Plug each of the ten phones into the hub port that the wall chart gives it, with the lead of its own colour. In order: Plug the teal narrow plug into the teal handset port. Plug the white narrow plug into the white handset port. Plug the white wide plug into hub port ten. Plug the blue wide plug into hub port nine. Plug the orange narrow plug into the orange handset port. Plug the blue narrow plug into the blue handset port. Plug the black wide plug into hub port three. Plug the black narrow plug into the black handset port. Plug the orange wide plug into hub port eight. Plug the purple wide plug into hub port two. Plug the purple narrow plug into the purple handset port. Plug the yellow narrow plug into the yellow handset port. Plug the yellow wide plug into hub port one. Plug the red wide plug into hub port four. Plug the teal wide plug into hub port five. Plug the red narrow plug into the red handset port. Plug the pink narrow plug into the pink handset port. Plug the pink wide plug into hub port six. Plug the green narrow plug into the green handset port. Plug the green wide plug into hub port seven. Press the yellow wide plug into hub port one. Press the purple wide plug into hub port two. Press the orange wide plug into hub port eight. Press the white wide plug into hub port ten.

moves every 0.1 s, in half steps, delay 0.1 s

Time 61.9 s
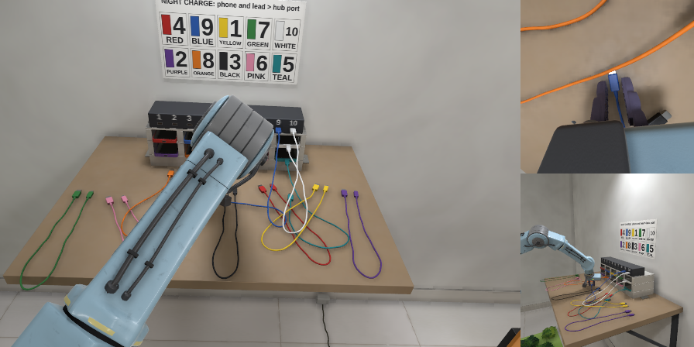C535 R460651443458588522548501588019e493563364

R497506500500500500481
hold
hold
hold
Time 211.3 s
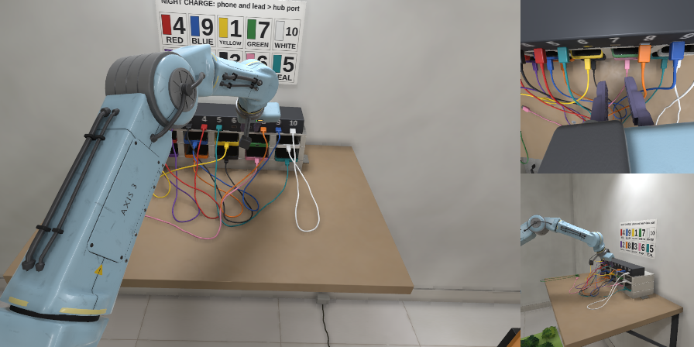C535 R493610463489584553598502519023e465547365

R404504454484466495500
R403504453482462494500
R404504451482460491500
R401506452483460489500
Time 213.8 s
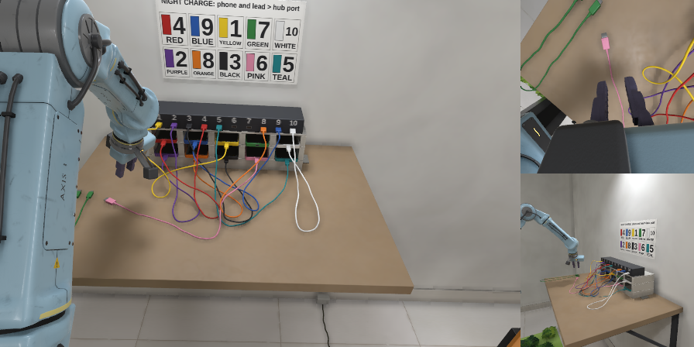C535 R423625425464592518547501588023e442529352

R480538497511502519500e535516517
R473556509
R462566516
R463568519
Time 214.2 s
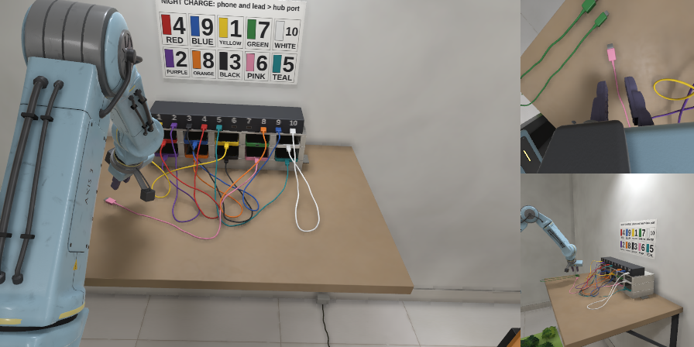C535 R419633425455586524548500588023e450532355

R467566520
R468562516
R477546513
R484530508
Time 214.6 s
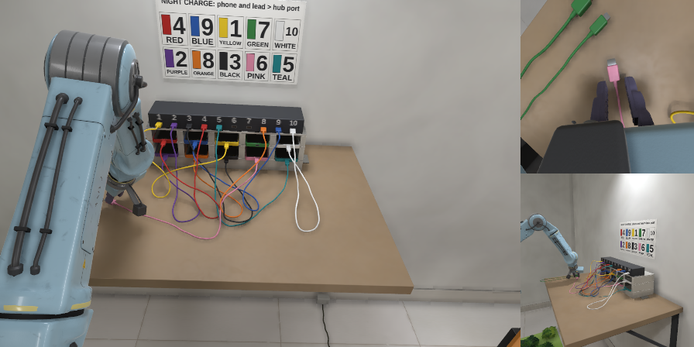C535 R411647429455586524548501588023e448543364

R491516505
R494508501
R496504502
R497504500500500500477
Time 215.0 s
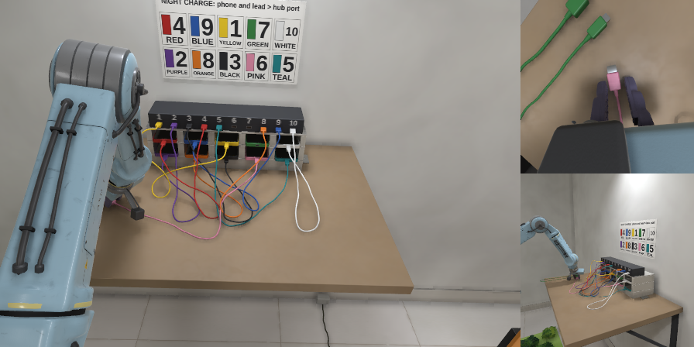C535 R409651430455586524548500588023e447546367

hold
hold
hold
hold
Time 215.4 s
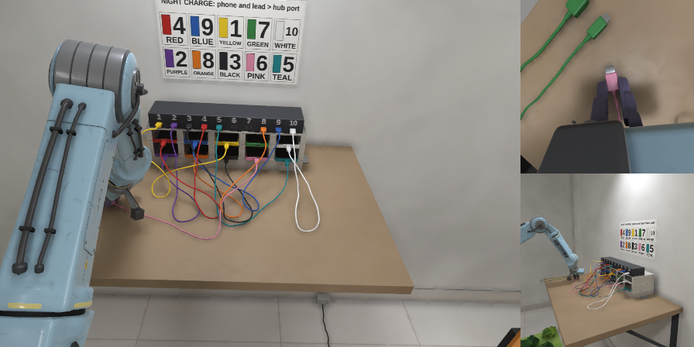C535 R409651430455586524548500588015e447546367

hold
R504488498
R510468493
R525438487500502500500
R540420481499506502500
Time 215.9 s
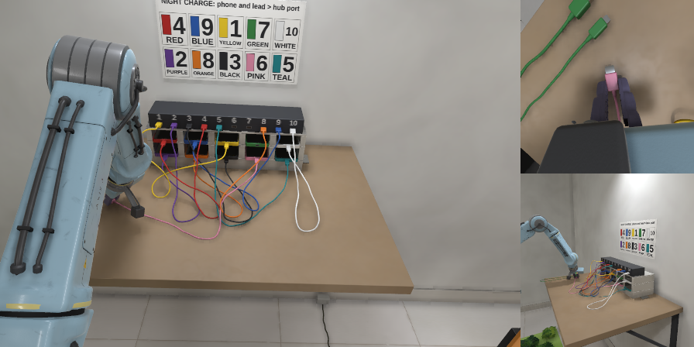C535 R409650430455586524548501588015e448543365

R560418478500520500500e512432441
R574430476500534500500e510434437
R582436472500544500500e511438433
R588440471500548500500e507444432
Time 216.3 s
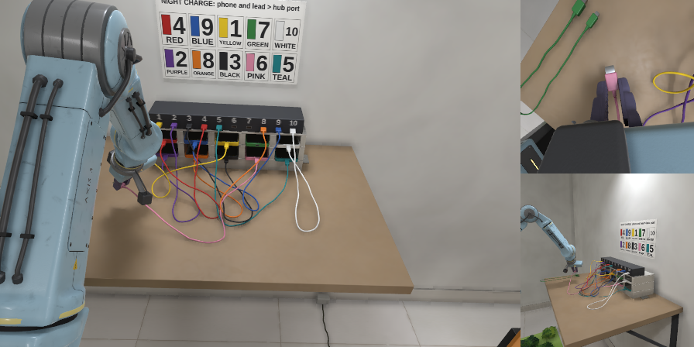C535 R422632424458585531560501580015e450530353

R588444477498548499500e502452438
R589448486498546499500e497462448
R598452497500546500500e495474461
R600458508500544500500e497484475
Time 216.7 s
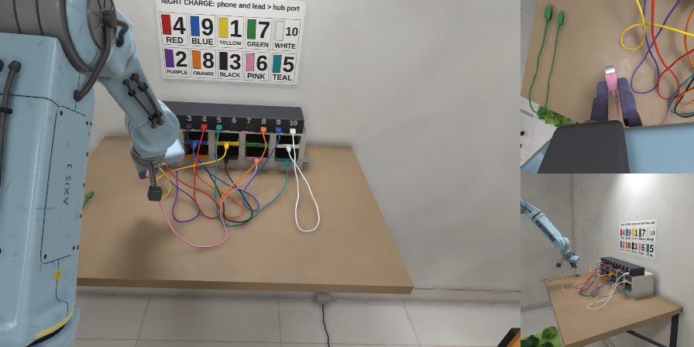C535 R438621419470586542582501557015e451519339

R600466521498538499500e500496493
R599472528498534499500e501504508
R600474534500534500500e502510517
R599476538500534500500
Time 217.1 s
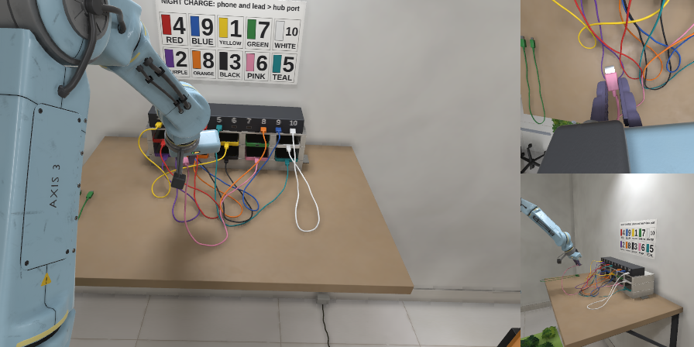C535 R463611423486586549597501526015e451517337

R587484554500530500500
R571492572501526498500
R545504590501516498500
R520512601500508500500
